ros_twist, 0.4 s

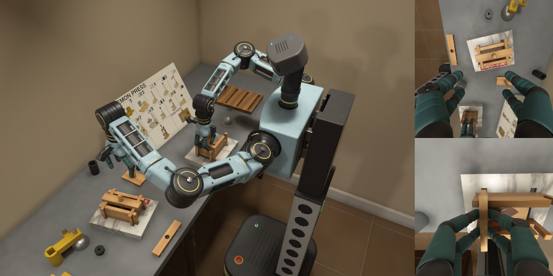R 369 44 96, -4 3 -100, -3 -100 -3, 5, tips 19 -11 130, 19 10 130, -19 11 131, -19 -11 131. L 462 431 282, 0 0 -100, 100 -1 0, 70, tips 19 43 131, 19 -43 131, -19 -43 131, -19 43 131. Base. Camera -170 977 1113, 37 -65 -67, -88 -48 -1

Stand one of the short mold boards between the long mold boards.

right_twist: {linear: {x: 0.004, y: 0.000, z: -0.021}, angular: {x: -0.06, y: 0.03, z: 0.02}}
right_gripper: {position: 0.000}
right_thumb: {thumb_x: 0.000, thumb_y: 0.000, thumb_z: 0.000}
right_index: {index_x: 0.000, index_y: 0.000, index_z: 0.000}
right_middle: {middle_x: 0.000, middle_y: 0.000, middle_z: 0.000}
right_ring: {ring_x: 0.000, ring_y: 0.000, ring_z: 0.000}
left_twist: {linear: {x: 0.000, y: 0.000, z: 0.000}, angular: {x: 0.00, y: 0.00, z: 0.00}}
left_gripper: {position: 0.069}
left_thumb: {thumb_x: 0.000, thumb_y: 0.000, thumb_z: 0.000}
left_index: {index_x: 0.000, index_y: 0.000, index_z: 0.000}
left_middle: {middle_x: 0.000, middle_y: 0.000, middle_z: 0.000}
left_ring: {ring_x: 0.000, ring_y: 0.000, ring_z: 0.000}
cmd_vel: {linear: {x: 0.000, y: 0.000}, angular: {z: 0.000}}
